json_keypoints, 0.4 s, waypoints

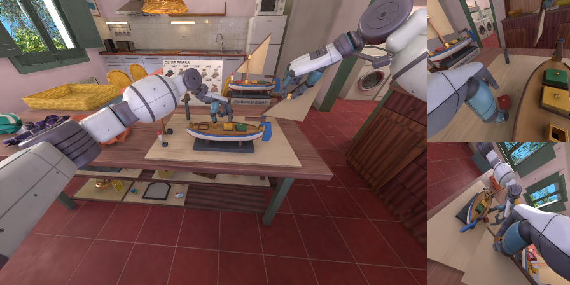R 823 -242 231, 41 3 -91, 8 99 7, 1, tips 22 44 153, 24 74 155, 9 56 79. L 899 2 59, -20 -24 -95, -69 72 -3, 43, tips 22 -14 153, 22 -102 155, 9 -54 93. Base. Camera 268 6 411, 79 6 -61, 7 -100 0
{"right": {"points": [773.2, -245.5, 340.6, 821.8, -252.0, 230.6, 823.4, -231.3, 232.1], "thumb": [22.2, 44.1, 153.0], "index": [24.0, 74.5, 154.6], "middle": [9.1, 56.1, 78.6]}, "left": {"points": [923.4, 30.2, 173.0, 877.1, 24.7, 58.0, 920.9, -21.0, 60.0], "thumb": [21.8, -14.2, 153.2], "index": [21.7, -101.7, 154.7], "middle": [8.8, -54.1, 93.0]}, "base": [0.0, 0.0, 0.000]}

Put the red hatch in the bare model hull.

{"right": {"points": [773.0, -245.5, 340.8, 821.7, -251.7, 230.8, 823.3, -231.8, 232.2], "thumb": [23.4, 52.2, 150.8], "index": [25.0, 67.5, 152.6], "middle": [9.1, 56.1, 78.8]}, "left": {"points": [921.6, 25.1, 163.0, 879.7, 16.4, 48.1, 914.3, -20.4, 49.4], "thumb": [21.8, -24.6, 153.2], "index": [21.7, -93.0, 154.7], "middle": [8.8, -54.1, 93.6]}, "base": [0.1, 0.0, 0.000]}
